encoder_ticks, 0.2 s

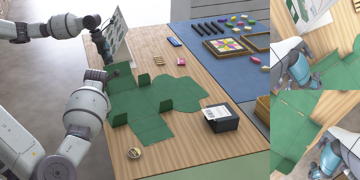R joints 56 49 -55 122 68 -78 149, 541 -52 106, 2 87 -50, 5 -50 -86, 32, tips 23 22 137, 24 95 138, 9 54 93. L joints 55 48 -38 101 70 -87 123, 695 223 124, 7 -81 -58, -12 -59 80, 32, tips 24 -22 137, 24 -95 139, 8 -54 93. Torso joints 521. Base. Camera 302 -1141 941, 29 76 -58, 92 -38 -4
2681,2605,1417,3438,2825,1161,3743,32,23,22,137,24,95,138,9,54,93,2670,2598,1612,3200,2840,1063,3445,32,24,-22,137,24,-95,139,8,-54,93,521,0,0,2048

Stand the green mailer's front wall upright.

2619,2649,1442,3406,2878,1255,3655,32,23,22,137,24,95,139,8,54,93,2669,2597,1611,3199,2839,1064,3445,32,24,-21,136,24,-94,139,8,-54,93,521,0,0,2048
